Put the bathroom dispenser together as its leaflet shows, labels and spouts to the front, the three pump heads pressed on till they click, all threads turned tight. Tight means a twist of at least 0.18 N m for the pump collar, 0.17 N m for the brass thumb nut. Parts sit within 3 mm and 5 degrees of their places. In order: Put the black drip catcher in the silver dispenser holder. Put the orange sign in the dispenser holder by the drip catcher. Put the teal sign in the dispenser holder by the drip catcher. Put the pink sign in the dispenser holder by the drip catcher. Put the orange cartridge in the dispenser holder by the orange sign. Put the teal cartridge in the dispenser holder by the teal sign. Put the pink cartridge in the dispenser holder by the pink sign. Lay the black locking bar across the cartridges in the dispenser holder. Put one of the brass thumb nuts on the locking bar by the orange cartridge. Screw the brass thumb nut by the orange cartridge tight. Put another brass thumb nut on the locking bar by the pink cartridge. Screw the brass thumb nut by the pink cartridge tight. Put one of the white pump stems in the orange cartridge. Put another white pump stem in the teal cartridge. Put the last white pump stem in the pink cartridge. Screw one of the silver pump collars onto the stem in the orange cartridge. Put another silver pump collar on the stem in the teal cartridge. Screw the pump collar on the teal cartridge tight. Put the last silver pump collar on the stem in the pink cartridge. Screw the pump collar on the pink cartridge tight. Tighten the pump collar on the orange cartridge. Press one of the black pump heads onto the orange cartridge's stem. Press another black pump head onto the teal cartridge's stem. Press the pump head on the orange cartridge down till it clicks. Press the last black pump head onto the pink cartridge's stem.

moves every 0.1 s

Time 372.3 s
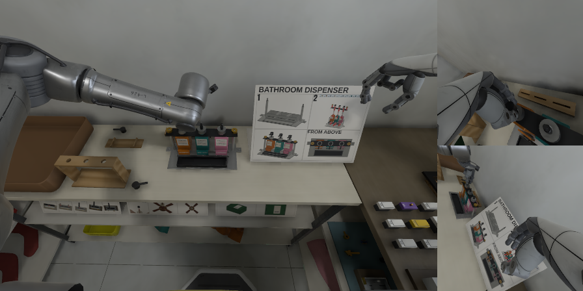C551 R605580353500600500444500583036t514524634i526577636m507577635r489543571e648515251 L464623377499600504578503438013t516467634i526439635m507435635r489453560e405546329 E501551

Lt504469488
Lt504469488
Lt504469488
Lt503472490i497513495m498514494
Lt501487496i499506498m499506497
Lt500501500i500499500m501500500
Lm501500500
Lm501500500
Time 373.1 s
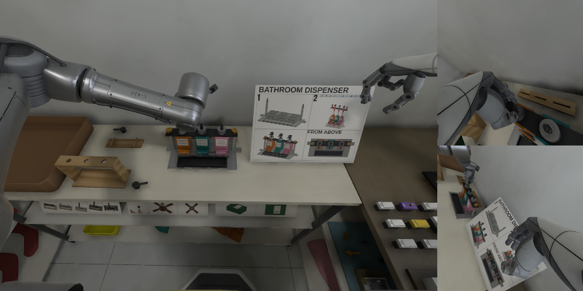C551 R605580353500600500444500583036t514524634i526577636m507577635r489543571e648515251 L464623377499600504578503438017t515469634i526437635m508434636r489453560e405546329 E501551

Lt500500499i500500499m500499500
Lt500501500i500499500m500498500
Lt499505500i500493500m500494500r500501502
Lt499508500i499487500m499491499r500502505
Lt499509500i499485500m499490500r500501506
Lt499505500i500491500r501501506
